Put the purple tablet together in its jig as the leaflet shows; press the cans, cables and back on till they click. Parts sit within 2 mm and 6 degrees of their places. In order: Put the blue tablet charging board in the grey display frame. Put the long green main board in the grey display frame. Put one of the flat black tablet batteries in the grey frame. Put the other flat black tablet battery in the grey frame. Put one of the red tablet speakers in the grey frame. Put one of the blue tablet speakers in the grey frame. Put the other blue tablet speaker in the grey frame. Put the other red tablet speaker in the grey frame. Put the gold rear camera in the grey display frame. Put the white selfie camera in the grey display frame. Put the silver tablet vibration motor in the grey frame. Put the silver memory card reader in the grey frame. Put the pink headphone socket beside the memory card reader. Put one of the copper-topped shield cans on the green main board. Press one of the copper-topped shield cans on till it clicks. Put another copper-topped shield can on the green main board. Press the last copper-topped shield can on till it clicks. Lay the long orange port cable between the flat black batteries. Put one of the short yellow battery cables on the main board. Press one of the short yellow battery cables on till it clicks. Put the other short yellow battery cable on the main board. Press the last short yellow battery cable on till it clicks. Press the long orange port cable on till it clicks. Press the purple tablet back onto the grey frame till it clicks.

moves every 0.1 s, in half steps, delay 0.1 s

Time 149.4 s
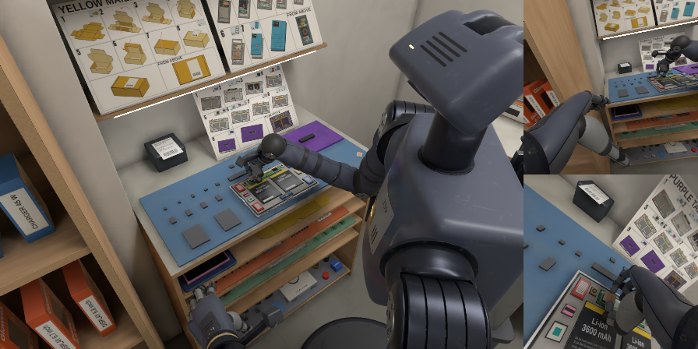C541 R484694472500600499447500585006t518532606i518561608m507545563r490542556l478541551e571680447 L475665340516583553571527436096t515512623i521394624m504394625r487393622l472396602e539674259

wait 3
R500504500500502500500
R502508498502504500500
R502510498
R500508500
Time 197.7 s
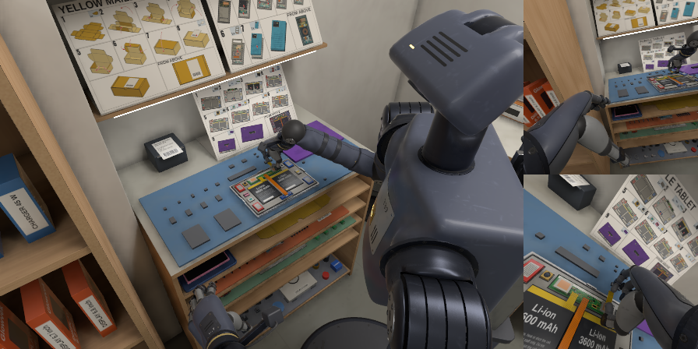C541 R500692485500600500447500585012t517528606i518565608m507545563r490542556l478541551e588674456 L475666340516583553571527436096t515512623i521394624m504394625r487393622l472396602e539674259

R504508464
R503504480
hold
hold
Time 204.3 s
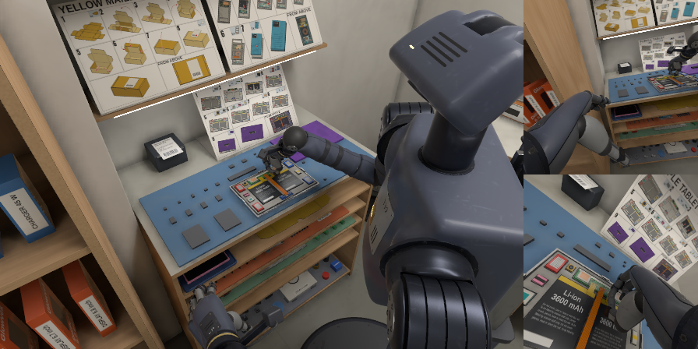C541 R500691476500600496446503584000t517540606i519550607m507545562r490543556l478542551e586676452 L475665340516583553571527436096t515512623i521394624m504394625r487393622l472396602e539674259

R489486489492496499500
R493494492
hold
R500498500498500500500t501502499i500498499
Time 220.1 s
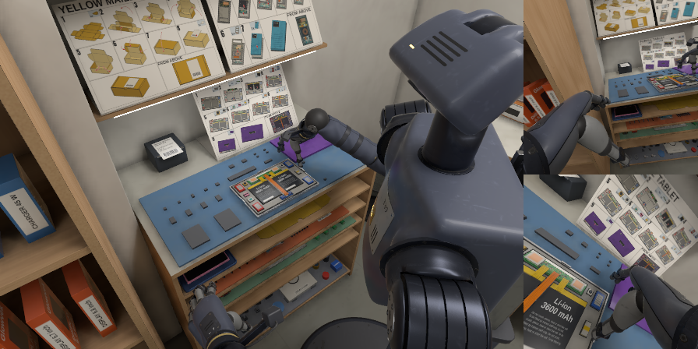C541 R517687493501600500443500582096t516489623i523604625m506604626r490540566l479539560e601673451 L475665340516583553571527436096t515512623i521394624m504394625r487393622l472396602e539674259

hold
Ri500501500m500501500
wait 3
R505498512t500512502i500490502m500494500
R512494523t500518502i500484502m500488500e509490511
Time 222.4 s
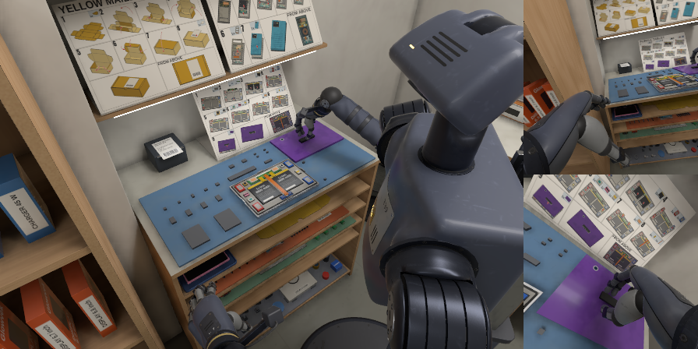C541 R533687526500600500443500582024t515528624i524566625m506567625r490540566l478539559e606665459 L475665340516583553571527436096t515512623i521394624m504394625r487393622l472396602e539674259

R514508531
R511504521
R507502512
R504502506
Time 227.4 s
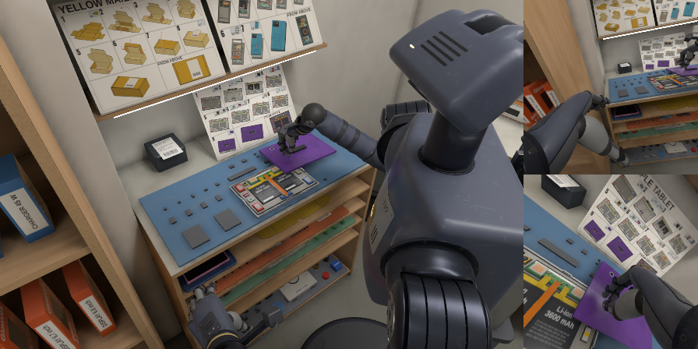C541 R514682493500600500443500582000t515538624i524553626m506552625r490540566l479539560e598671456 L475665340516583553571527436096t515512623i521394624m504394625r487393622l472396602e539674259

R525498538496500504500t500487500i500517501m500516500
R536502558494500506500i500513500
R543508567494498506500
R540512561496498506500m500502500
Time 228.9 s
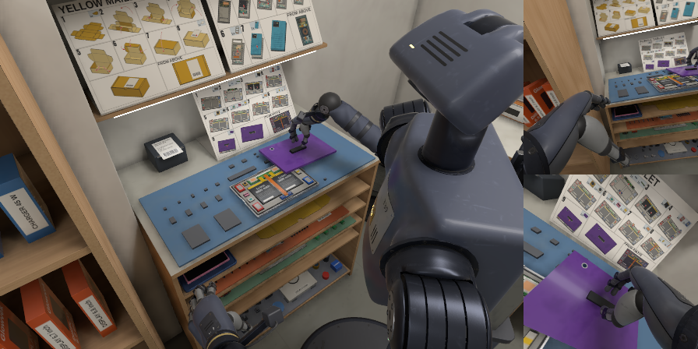C541 R526685512493600495442500582028t515526624i524568626m506568625r490540566l478539560e606668454 L475665340516583553571527436096t515512623i521394624m504394625r487393622l472396602e539674259

R498520496500498500500
R498526498
R500524500
R502516500
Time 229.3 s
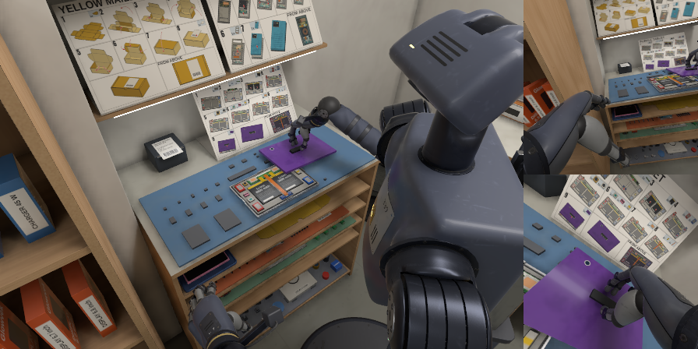C541 R526690512493600495442500581028t515526624i524568626m506568625r490540566l478539560e606669453 L475665340516583553571527436096t515512623i521394624m504394625r487393622l472396602e539674259

R500508500
hold
hold
Rt500504500i500495500m500496500
Rt500505500i500494500m500495500
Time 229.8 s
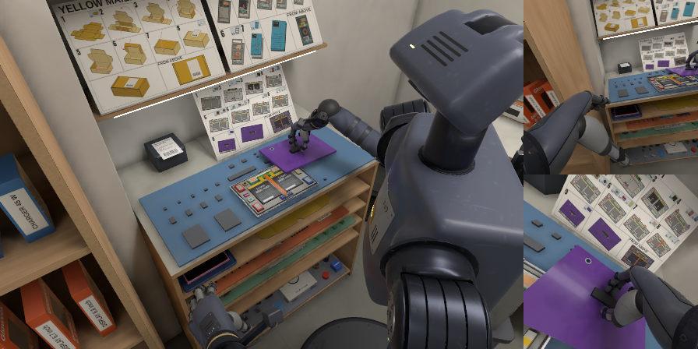C541 R526691512493600495442500581027t515526624i524568626m506568625r490540566l478539560e606670452 L475665340516583553571527436096t515512623i521394624m504394625r487393622l472396602e539674259

Ri500493500m500495500
Rt500504500i500493499m500495500
Rt500503500i500493499m500495500
Rt500503500i499498499m500495500
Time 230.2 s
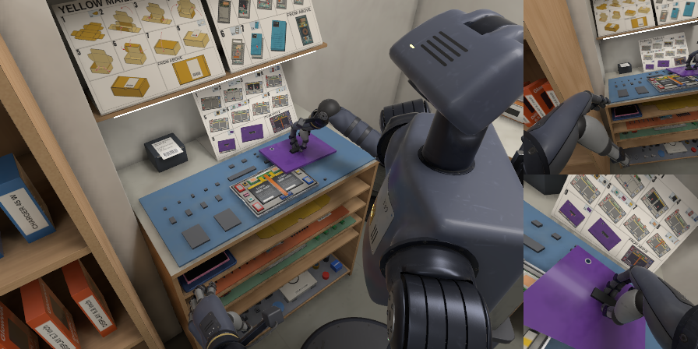C541 R526691512493600495442500581017t515530624i524562626m506563625r490540566l478539560e606670452 L475665340516583553571527436096t515512623i521394624m504394625r487393622l472396602e539674259

Rt500502499i499498499m500499499
Rt500507498i499496499m500497498r500500499l500500499
Rt501513496i499492498m500495497r500500497l501500497
Rt501514496m500494498
Rt501514496i498491497m499494497r500500497l501501497
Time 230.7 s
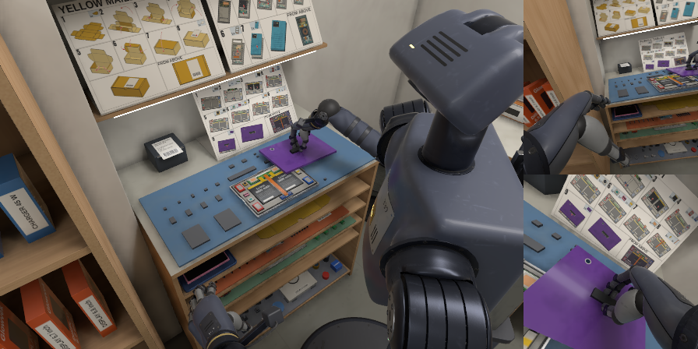C541 R526691512493600495442500581014t515531624i524560626m507561625r490540565l478539559e606670452 L475665340516583553571527436096t515512623i521394624m504394625r487393622l472396602e539674259

Rr500500497l501501497
Rm499494497
Rm500494498r500500497l500500498
hold
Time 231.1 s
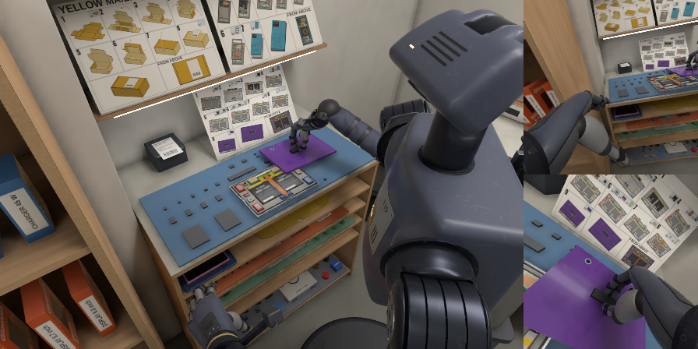C541 R526691512493600495442500581013t515532624i523560626m506560625r490540560l479540554e606670452 L475665340516583553571527436096t515512623i521394624m504394625r487393622l472396602e539674259

R502500500r500501497l500500498
R500494500
R500488500
R500480500504502496500r500501498l500501499
R498478500506502494500
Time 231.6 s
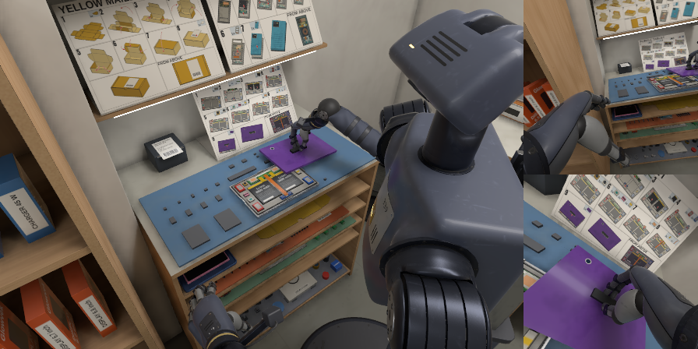C541 R526690512493600495442500581013t515532624i523560626m506560625r490541558l479540553e606670452 L475665340516583553571527436096t515512623i521394624m504394625r487393622l472396602e539674259

R492478503505500492500
R487480509505500492500i499492498r500502499l500501499
R475488518504502494500
R466496526
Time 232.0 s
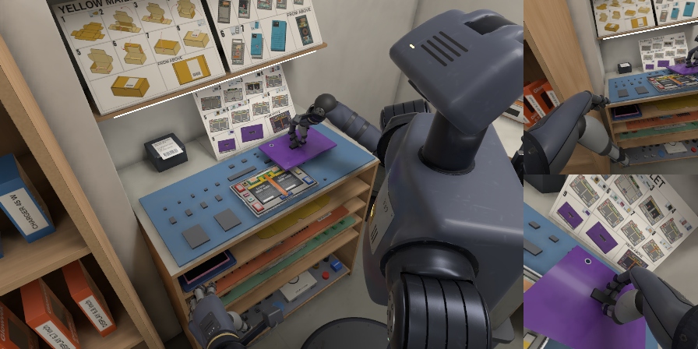C541 R525686513499600499442500582013t515532624i523560626m506560625r490542556l478541552e604668457 L475665340516583553571527436096t515512623i521394624m504394625r487393622l472396602e539674259

R460500531500500500500
R462500531
R470498524
R479498515
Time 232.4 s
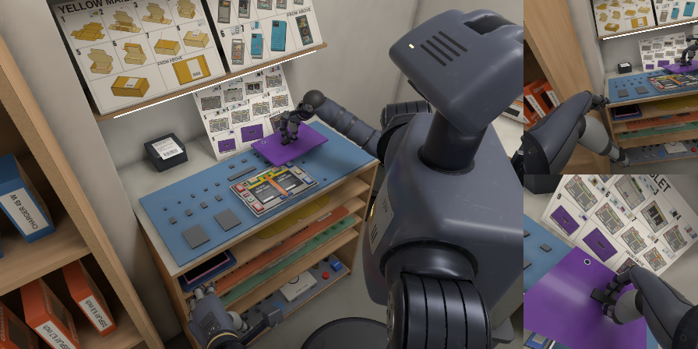C541 R516685520500600499443501582013t515532624i524560626m506560625r490543556l478542551e595665464 L475665340516583553571527436096t515512623i521394624m504394625r487393622l472396602e539674259

R489498509
R494500504
R496500502
hold
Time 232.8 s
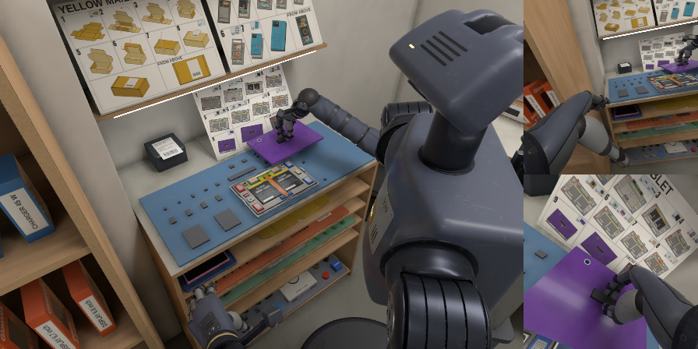C541 R514685522500600500443500582013t515532624i524560626m506560625r490543556l478542551e593665465 L475665340516583553571527436096t515512623i521394624m504394625r487393622l472396602e539674259

hold
hold
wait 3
R494494472
R488488443
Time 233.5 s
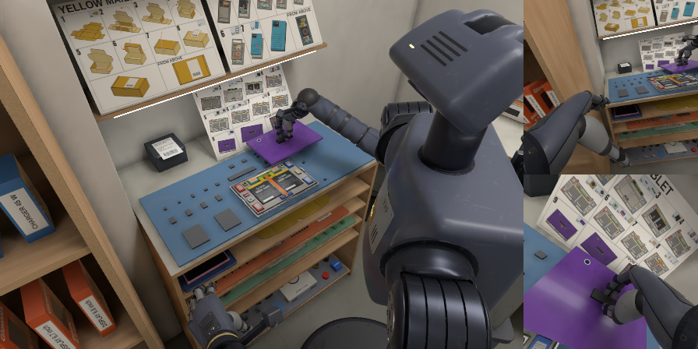C541 R513685522500600500443500582013t515532624i524560626m506560625r490543556l478542551e593665465 L475665340516583553571527436096t515512623i521394624m504394625r487393622l472396602e539674259

R482486417498500500500
R479486401e499516482
R477494395496500500500e494518478
R477502395496502500500e490522475
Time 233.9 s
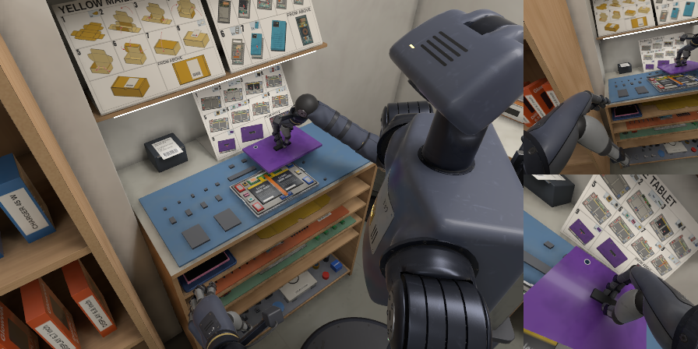C541 R510683505500600499443500582013t515532624i524560626m506560625r490543556l478542551e593668462 L475666340516583553571527436096t515512623i521394624m504394625r487393622l472396602e539674259

R475508395e484526471
R477514397496500502500e484524471
R482514417
R488512443498500500500
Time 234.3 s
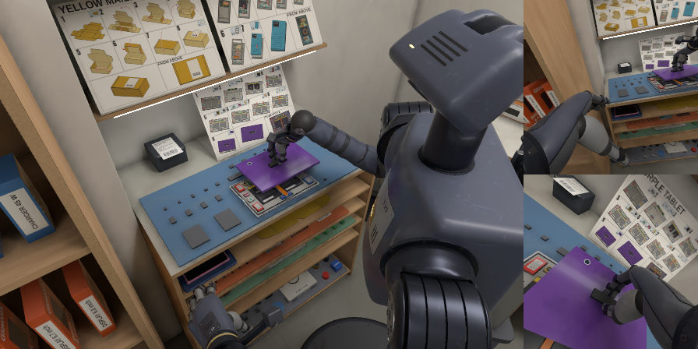C541 R505684482499600497444502583013t515532624i524560626m506560625r490543556l478542551e591673455 L475666340516583553571527436096t515512623i521394624m504394625r487393622l472396602e539674259

R492508466
R495504482
R497502492
hold
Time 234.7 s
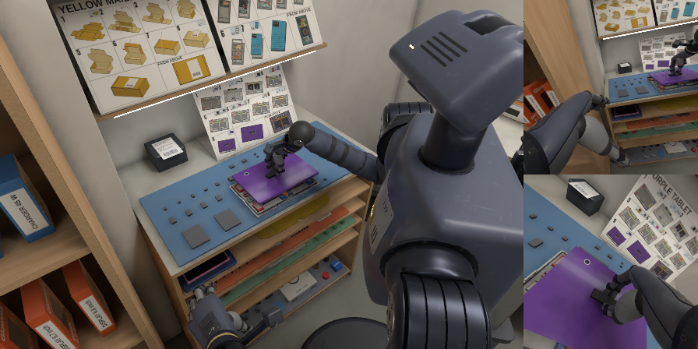C541 R503686473499600497444502583013t515532624i524560626m506560625r490543556l478542551e589676452 L475665340516583553571527436096t515512623i521394624m504394625r487393622l472396602e539674259

hold
hold
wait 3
R499500486
R496500474
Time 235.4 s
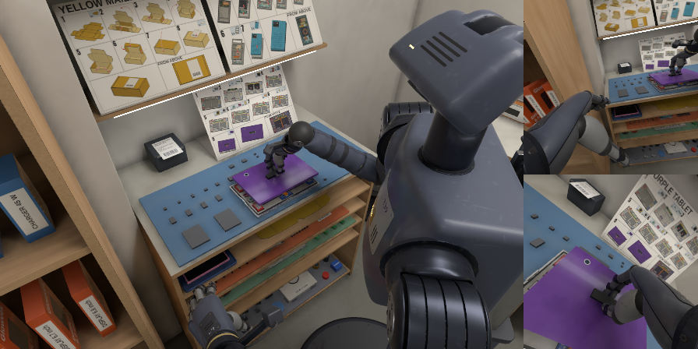C541 R503687473499600496444502583013t515532624i524560626m506560625r490543556l478542551e589676452 L475665340516583553571527436096t515512623i521394624m504394625r487393622l472396602e539674259

R494502470
R494504474
R497508484
R500510496
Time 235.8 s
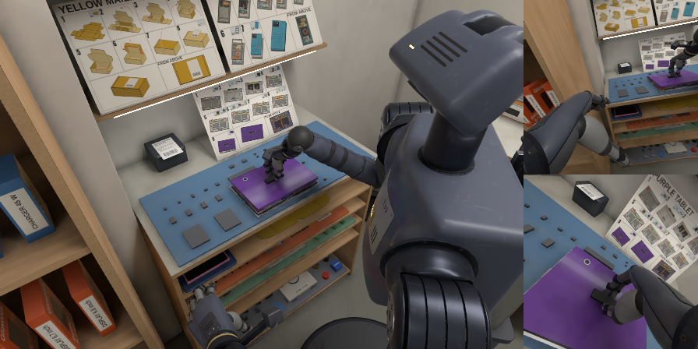C541 R502687467499600496444502583013t515532624i524560626m506560625r490543556l478542551e588677450 L475666340516583553571527436096t515512623i521394624m504394625r487393622l472396602e539674259

R502512500
R500510500
R500508500
R500508500
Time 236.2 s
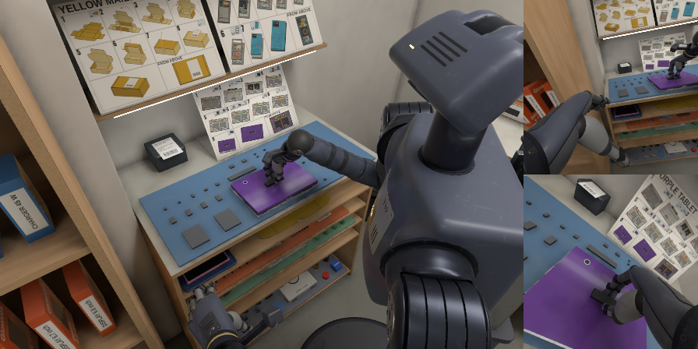C541 R502690466499600496444502583013t515532624i524560626m506560625r490543556l478542551e589677449 L475665340516583553571527436096t515512623i521394624m504394625r487393622l472396602e539674259

R500514500
R500522500
R502528500
R502534498
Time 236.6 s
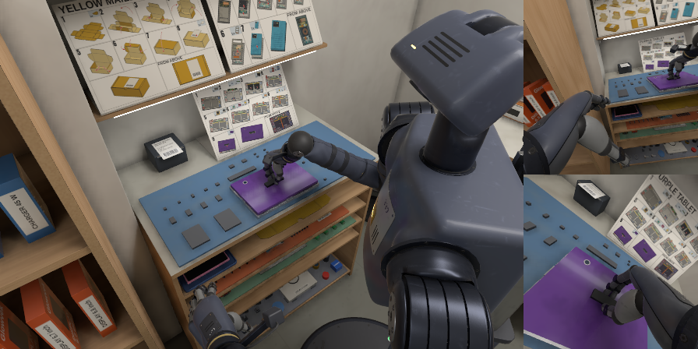C541 R502690467497600497444500583013t515531624i524559626m506559625r490543556l478542551e590677448 L476665340516583554571528436096t515512623i521394624m504394625r487393622l472396602e539674259

R502534500
hold
hold
R502518500
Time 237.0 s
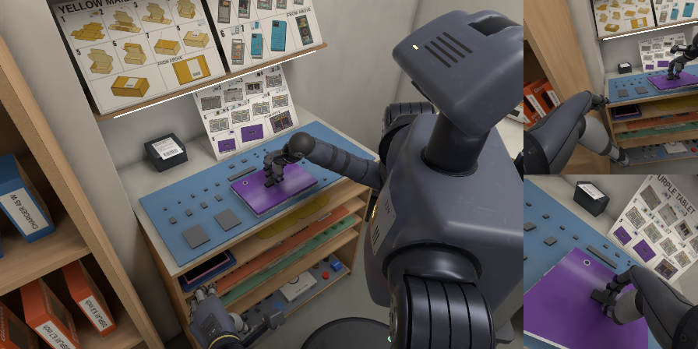C541 R502690467496600498444500583013t515531624i523558625m506559625r490543556l478542551e590678448 L476665340516583554571528436096t515512623i521394624m504394625r487393622l472396602e539674259

R502506500t501511497i499495498m500496498
R500500500t500504499i500498499m500498499
R502496500t500499500i500501500m500501500
R502492500t500498500i500502500m500502500
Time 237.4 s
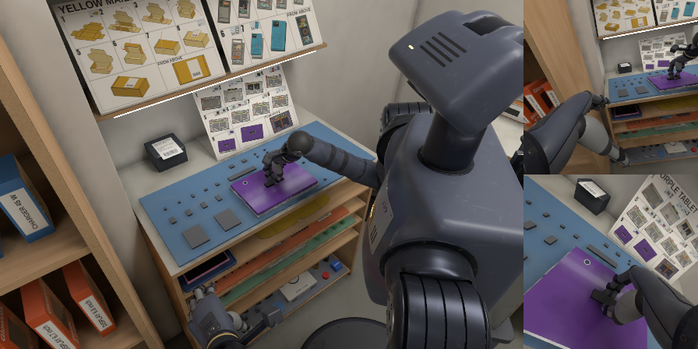C541 R502690466498600496444502583014t515530624i524559625m507560625r490543556l478542551e589678448 L475666340516583553571527436096t515512623i521394624m504394625r487393622l472396602e539675259

R500486500t500496500i500503500m500503500
R500472500t500495500i500504500m500504500
R502460502i500508500m500507500r500498504l501498502
R511452513l501497503e484488525
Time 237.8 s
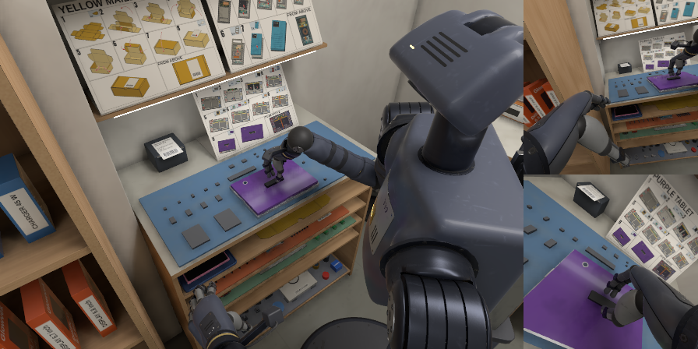C541 R502686466499600496444502583023t515526624i524563626m507564625r490543556l478542551e587677450 L475665340516583553571527436096t515512623i521394624m504394625r487393622l472396602e539674259

R518444527r500498507l500499504e490482531
R522442533r500500504l500499503e490482531
R524442532r500500502l500500502e488482529
R524442532r500500502l500500502e486482531
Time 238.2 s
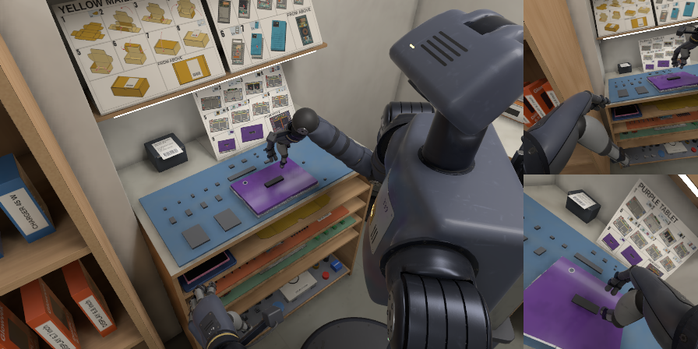C541 R506673472498600496444502583029t515525624i524569626m507568625r490541562l478539555e584674455 L475665340516583553571527436096t515512623i521394624m504394625r487393622l472396602e539674259

R520446529e493474539
R513466517l501500502e500476530
Rr500500502l501500502
R500500502
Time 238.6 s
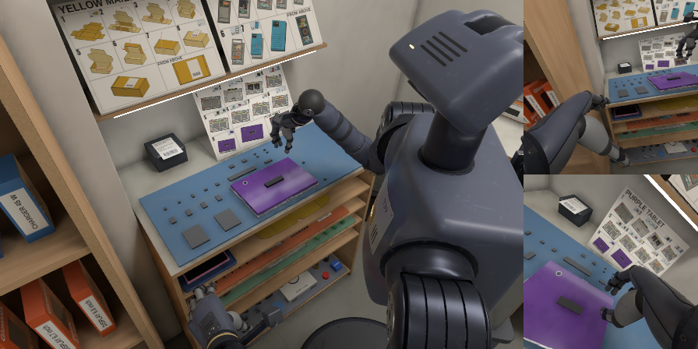C541 R509664477499600496444502583029t515524624i524569626m507569625r490541564l479539557e583670462 L475665340516583553571527436096t515512623i521394624m504394625r487393622l472396602e539674259

Rl500500502
R500500500r500499501
hold
hold
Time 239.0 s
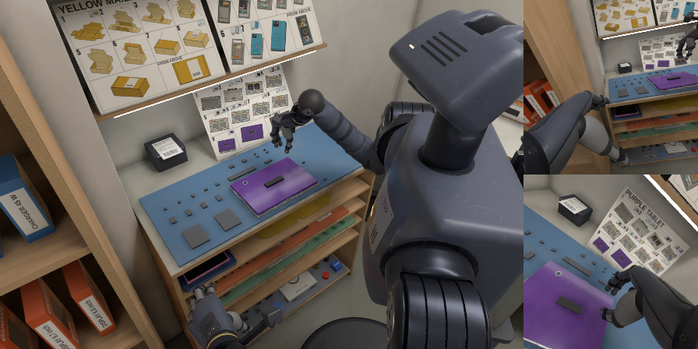C541 R509664477499600496444502583029t515524624i524569626m507569625r490540566l479539560e583670462 L475665340516583553571527436096t515512623i521394624m504394625r487393622l472396602e539674259

hold
hold
hold
hold
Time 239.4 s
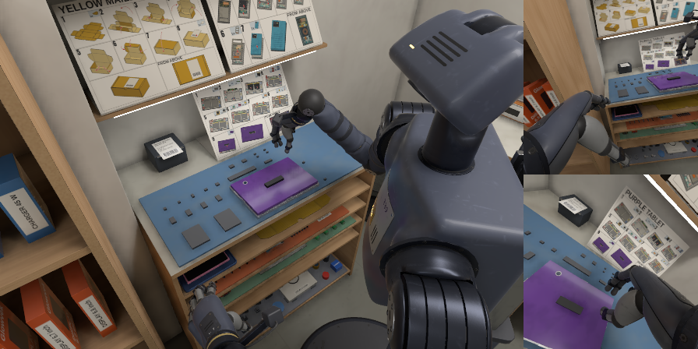C541 R509664477499600496444502583029t515524624i524569626m507569625r490540566l479539560e583670462 L475665340516583553571527436096t515512623i521394624m504394625r487393622l472396602e539674259

hold
hold
hold
hold
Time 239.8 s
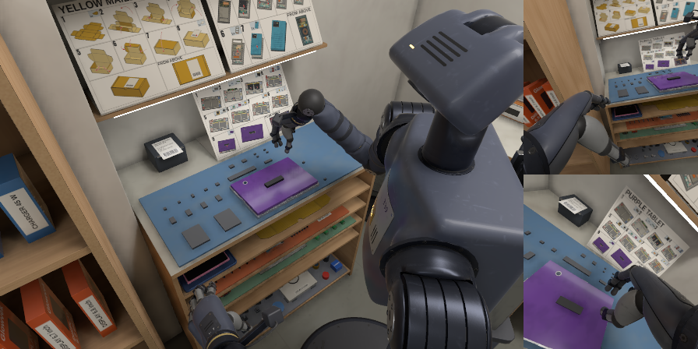C541 R509664477499600496444502583029t515524624i524569626m507569625r490540566l479539560e583670462 L475665340516583553571527436096t515512623i521394624m504394625r487393622l472396602e539674259

done
